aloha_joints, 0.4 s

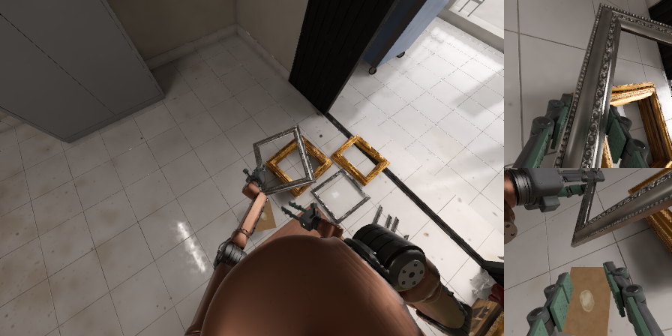R joints -33 23 -19 127 -17 -18 -137, 366 -275 315, 71 16 -69, -2 -97 -24, 44. L joints 56 -13 -52 38 -3 -17 63, 670 -309 217, 44 -62 -65, -37 -79 50, 44. Torso joints 32. Camera 371 -22 1274, 30 -21 -93, -57 -82 1
[0.969, -0.235, -0.904, 0.655, -0.058, -0.304, 1.098, 0.32, -0.578, 0.398, -0.328, 2.209, -0.292, -0.319, -2.385, 0.32, 0.032]

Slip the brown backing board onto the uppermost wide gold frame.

[0.968, -0.229, -0.909, 0.662, -0.042, -0.296, 1.096, 0.25, -0.387, 0.636, -0.477, 1.878, 0.004, 0.042, -2.231, 0.32, 0.032]
